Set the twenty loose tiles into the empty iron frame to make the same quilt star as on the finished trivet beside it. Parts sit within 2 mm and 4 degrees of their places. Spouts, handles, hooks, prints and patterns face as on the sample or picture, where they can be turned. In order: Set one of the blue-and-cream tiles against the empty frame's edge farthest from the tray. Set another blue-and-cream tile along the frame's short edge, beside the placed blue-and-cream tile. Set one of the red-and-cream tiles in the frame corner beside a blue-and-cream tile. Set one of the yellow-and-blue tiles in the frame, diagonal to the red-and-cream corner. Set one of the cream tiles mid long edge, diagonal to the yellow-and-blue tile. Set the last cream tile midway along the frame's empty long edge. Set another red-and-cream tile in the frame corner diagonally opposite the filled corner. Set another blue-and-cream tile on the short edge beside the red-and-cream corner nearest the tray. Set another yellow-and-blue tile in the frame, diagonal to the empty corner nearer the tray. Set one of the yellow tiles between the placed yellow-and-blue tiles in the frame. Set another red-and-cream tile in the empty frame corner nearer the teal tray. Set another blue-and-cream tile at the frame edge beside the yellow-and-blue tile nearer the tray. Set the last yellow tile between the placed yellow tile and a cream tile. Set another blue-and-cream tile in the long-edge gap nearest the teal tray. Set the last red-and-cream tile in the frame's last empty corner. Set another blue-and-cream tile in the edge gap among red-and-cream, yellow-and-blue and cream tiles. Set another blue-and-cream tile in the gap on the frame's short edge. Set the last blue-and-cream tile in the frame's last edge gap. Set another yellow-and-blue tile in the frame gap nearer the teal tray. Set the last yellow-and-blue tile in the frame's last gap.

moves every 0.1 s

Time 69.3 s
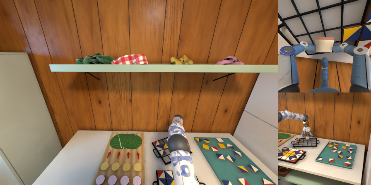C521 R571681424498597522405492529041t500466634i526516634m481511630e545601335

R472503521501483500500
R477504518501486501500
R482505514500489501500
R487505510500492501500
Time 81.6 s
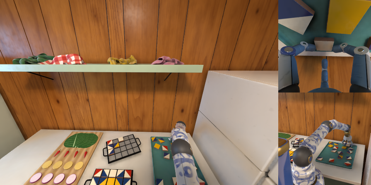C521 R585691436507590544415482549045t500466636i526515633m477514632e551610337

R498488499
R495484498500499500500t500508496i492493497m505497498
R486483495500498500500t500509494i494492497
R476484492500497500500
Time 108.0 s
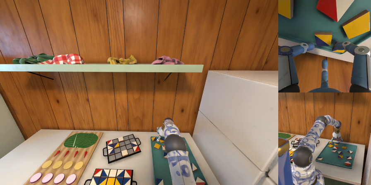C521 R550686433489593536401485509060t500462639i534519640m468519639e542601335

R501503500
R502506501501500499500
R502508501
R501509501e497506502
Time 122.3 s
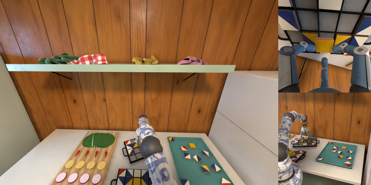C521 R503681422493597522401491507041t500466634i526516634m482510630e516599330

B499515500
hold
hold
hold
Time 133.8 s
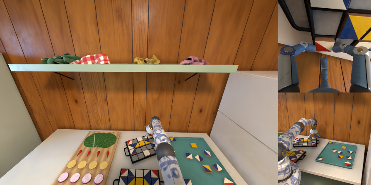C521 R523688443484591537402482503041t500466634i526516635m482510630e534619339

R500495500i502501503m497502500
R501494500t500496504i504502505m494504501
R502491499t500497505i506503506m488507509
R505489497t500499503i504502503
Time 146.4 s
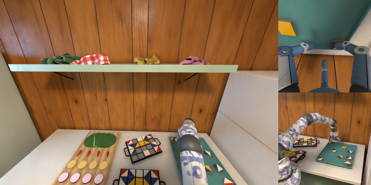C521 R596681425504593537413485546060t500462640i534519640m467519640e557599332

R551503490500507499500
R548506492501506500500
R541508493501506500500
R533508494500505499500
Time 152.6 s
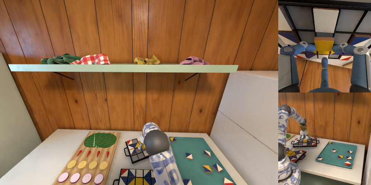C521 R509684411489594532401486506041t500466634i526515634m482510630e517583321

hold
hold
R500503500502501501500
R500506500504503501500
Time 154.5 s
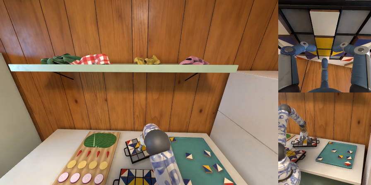C521 R510686410489592537402485509044t500468634i527515633m477513632e518581320

R510489491499502500500t500502499m497502501
R516489484498503499500
R525491477497505498500
R531494472497507498500m499500500e503483485
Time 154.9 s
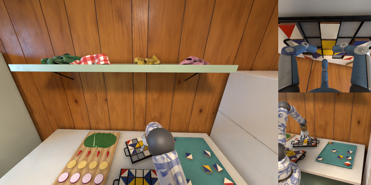C521 R517682404492593536402486514044t500470633i526515633m475515632e520575316

R534498469497508498500
R536500467496508498500
R537500466495508498500
R537500466495509498500
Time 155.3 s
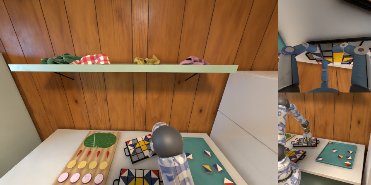C521 R533681389498595532404490526044t500470633i526515633m474515632e523568309

R537501466495509498500
R537501467495508498500
R538501466495508498500
R537501466496508498500e506492491
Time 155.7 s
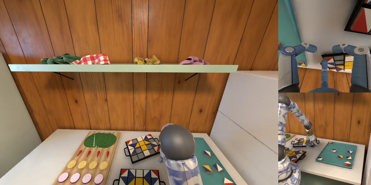C521 R549681374504597525408494539044t500470633i526515633m474515632e528563304

R537501467496508498500e506494492
R537503467495508498500
R536506468495508499500
R533508470495508499500
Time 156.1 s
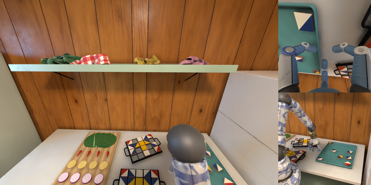C521 R565683360509598519413498550044t500470633i526515633m474515632e533560301

R528510474496506499500
R523511479497505499500
R516511486498504499500
R509509492
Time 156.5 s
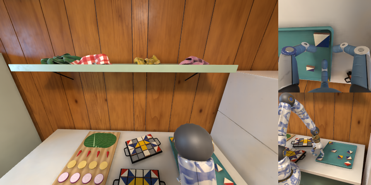C521 R576687350511598514418501557044t500470633i526515633m474515632e538561303

R504506496499501500500
R502503498
hold
hold
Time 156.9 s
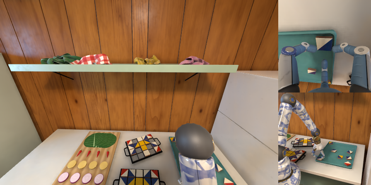C521 R577689349511599513418502558044t500470633i526515633m474515632e539561304

hold
R500502500
R500505501
R500507501500499500500
R500507500
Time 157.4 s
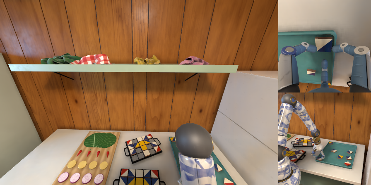C521 R577691349511599513418502557044t500470633i526515633m474515632e540562305

R501505500
R500503500
R501503500
R502502500
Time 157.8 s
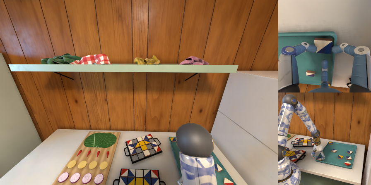C521 R577692349511599513418502557044t500470633i525515631m474515632e541563306

R504502500i501500502
R505502500
R507502500i502500503
R508502500i502499503
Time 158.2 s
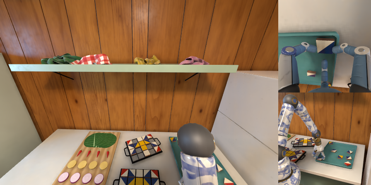C521 R579692349511599513418502557044t500470633i525516631m474515632e542563306

R508502499
R509502499
R509502499i503499503
R509502500
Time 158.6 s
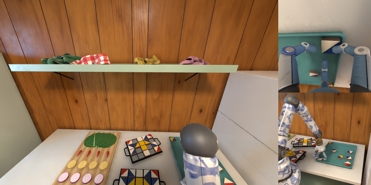C521 R582692349510599513418501557044t500470633i525516632m474515632e544563306

R509502500i503498503
R509502499i503498503
R509502499
R509503499
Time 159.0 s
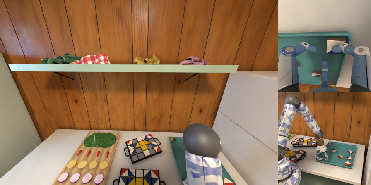C521 R585692349510599513418501557044t500470633i526515632m474515632e546564307

R507503499
R506503500
R505503500i504499503
R504503500
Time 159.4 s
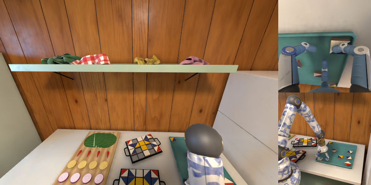C521 R587692348510599513418501557044t500470633i526514632m474515632e548564307

hold
Ri504500504
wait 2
Ri504501504
Ri504502504
hold
R501502500t500498500i507504504m498501500
R501500500t500495504i513507510m493504507
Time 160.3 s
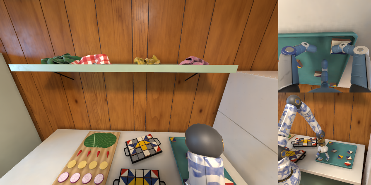C521 R588692348510599513418501557044t500469633i526514633m474515632e548564307

R500498500t500493507i515509511
R499495500i516509511
R499494500501500499500t500496504i517510509
R499492500502500500500t500499501i516509506e495496495
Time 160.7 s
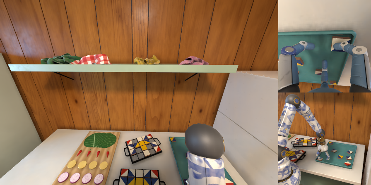C521 R588689348511599513418501557059t500462640i532518642m467519639e547562305

R500491500502500500500t500498500i513508503e497495493
R500492501503500500500t500501499e503494491
R501493501504500501500i494497496e507494490
R501496501504500502500t500501500i490495496e509496492
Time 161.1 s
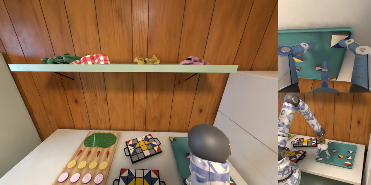C521 R588686349510598517418498557067t500462640i543524644m467519639e547560301

R501499500504499502500i490495496e510497494
R501501500504499502500
R500501501503500501500
R500502501502500500500
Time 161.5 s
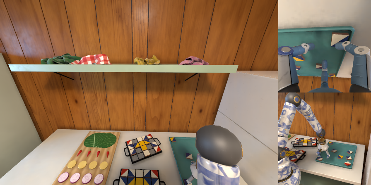C521 R588686349507597523417493556060t500462640i534519640m467519639e551559299

R500502500
R500501499501500501500
R500501500
hold
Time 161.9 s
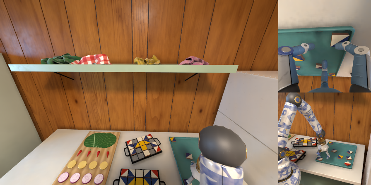C521 R588687349506597524418492556060t500462640i533519640m467519639e553559299

hold
hold
Rt500501498i497498497m503499497
R500501500t500504495i495497494m505497494
Rt500504495
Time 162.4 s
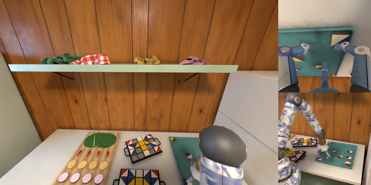C521 R588687349506597524417492556052t500465637i529517636m471517635e553559299

R499501500t500503496i496498495m504498496
R496501500499500499500
R494502500498500499500t500501498i498499499m502499499
R492502501497501499500t500502499
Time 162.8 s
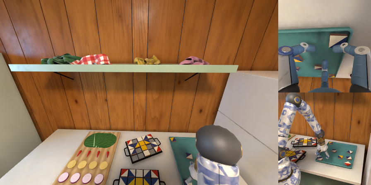C521 R586688349507597522418494556047t500467633i526515633m474515633e552560300

R490501501497501499500t500501501i499499500
R488501501497500499500t500502501i496497498m504497498
R488501500497500498500t500499500i499500500m501500500
R489501500497501498500t500502498i497499499m503498499
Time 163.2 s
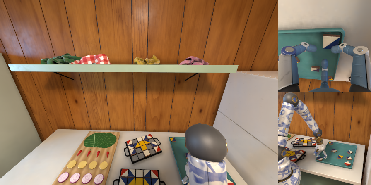C521 R581688349510598518418498557042t500468634i524514632m476514632e545560302

R489501500496501499500t500501499i502501501m498501501
R491501501497500499500
R493501501498500499500
R495501500
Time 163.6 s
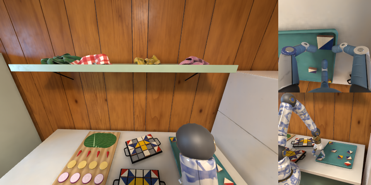C521 R578689349512598514418502557044t500470633i526515633m474515632e540561304

R497501500499500500500
hold
R499500500
hold
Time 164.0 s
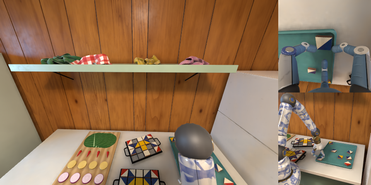C521 R577689349512598513418502557044t500470633i526515633m474515632e539561304

hold
hold
R500503500
R500506500
R500507500
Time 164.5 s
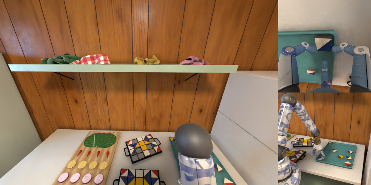C521 R577691349511598513418502557044t500470633i526515633m474515632e539562305

R500507500
R500505500
R500503500
R501503500
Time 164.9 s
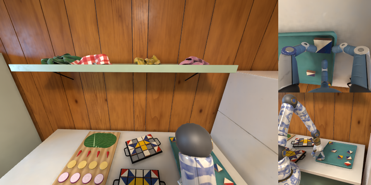C521 R577692349511598513418502557043t500470633i525514631m474515632e540563306

R502502500i501501501
R504502500
R505502500i501500502
R506501500i502500503
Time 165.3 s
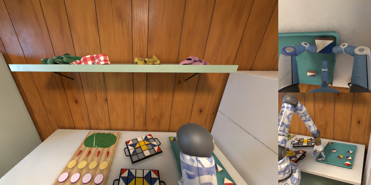C521 R578692349511599513418502557044t500470633i525516631m474515632e541563306

R507501499500500499500
R508502499
R509502499i502499503
R510502500
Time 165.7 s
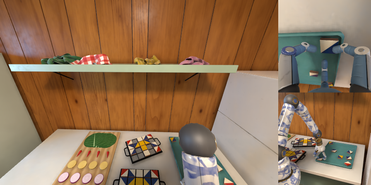C521 R581692349511599513418502557044t500470633i525516632m474515632e543563307

R509502500
R509502499i503498503
R509502499
R509503499
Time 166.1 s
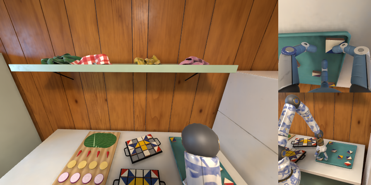C521 R585692349511599513418502558044t500470633i526516632m474515632e545564307

R508503499i503498502
R507503499
R506502500
R505502500
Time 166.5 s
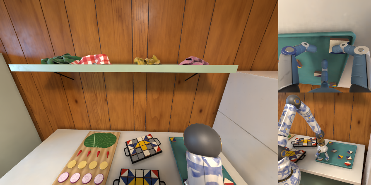C521 R587692348511599513418502558044t500470633i526515632m474515632e547564307

hold
R502502500i503499503
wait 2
R501500500t500497502i508502506m495503503
R501498500t500493506i513505510m493504507
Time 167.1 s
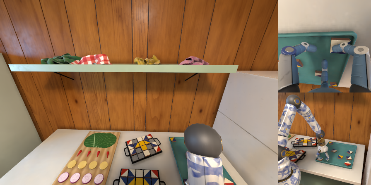C521 R588692348511599513418502558048t500468634i527515634m472516634e547564307

R501495500i514506511
R500492500i514506509
R499491500502500500500i514506506
R500491500503500500500t500498501i510506503
